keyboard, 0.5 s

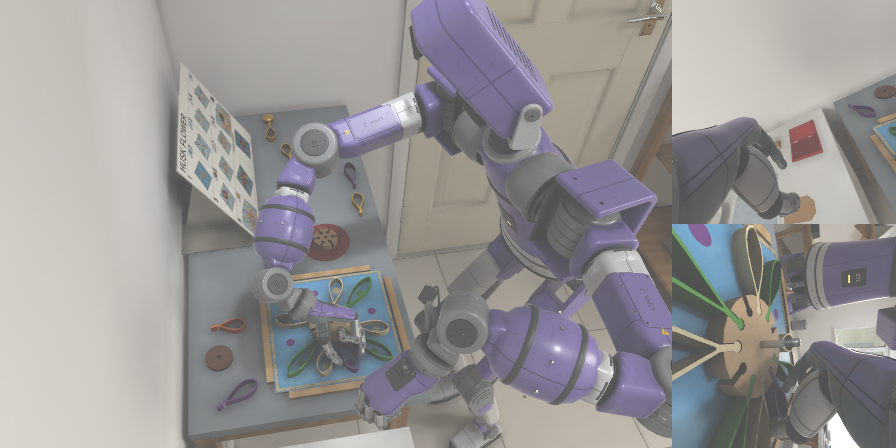R 21 1082 634, 31 72 -62, 90 -2 43, 22, tips 14 22 124, 15 72 125, 6 45 63, -10 43 56. L 70 885 422, 0 100 -1, 90 0 43, 20, tips 15 -22 124, 15 -71 125, 7 -43 74, -10 -40 66. Base. Camera 1106, 0 74 68, 100 1 0

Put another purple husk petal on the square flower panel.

R> d1 r31 w41 i3 e1 j1 thumb -1 2 0 middle 0 -2 7 ring 0 -3 7 L> x1
